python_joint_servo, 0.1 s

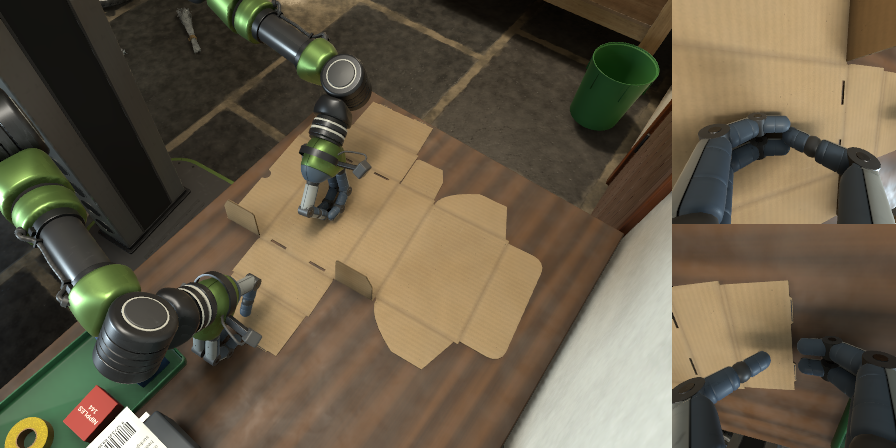R joints 16 13 78 50 -101 78, 542 -238 23, 6 18 -98, 2 -98 -18, 26, tips 0 -22 130, 12 21 130, -12 21 131. L joints -10 7 79 62 -72 77, 545 3 8, 26 -36 -90, -10 -93 34, 0, tips 0 7 127, 12 -3 130, -12 -1 126. Torso joints 653. Base. Camera 799 -376 745, -27 44 -86, 85 53 1
right.servo_j([0.277, 0.234, 1.360, 0.873, -1.760, 1.357])
right.gripper.move(0.026)
right.move_thumb(0.000, -0.022, 0.130)
right.move_index(0.012, 0.021, 0.130)
right.move_middle(-0.012, 0.021, 0.131)
left.servo_j([-0.171, 0.123, 1.372, 1.084, -1.254, 1.336])
left.gripper.move(0.000)
left.move_thumb(0.000, 0.007, 0.127)
left.move_index(0.012, -0.003, 0.130)
left.move_middle(-0.012, -0.001, 0.126)
torso.move(0.653)
base.move(0.000, 0.000, 0.000)

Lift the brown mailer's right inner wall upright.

right.servo_j([0.278, 0.241, 1.344, 0.868, -1.752, 1.347])
right.move_index(0.012, 0.021, 0.131)
right.move_middle(-0.012, 0.021, 0.132)
left.servo_j([-0.169, 0.127, 1.324, 1.118, -1.238, 1.289])
left.move_thumb(0.000, 0.008, 0.128)
left.move_middle(-0.012, -0.007, 0.131)
torso.move(0.652)
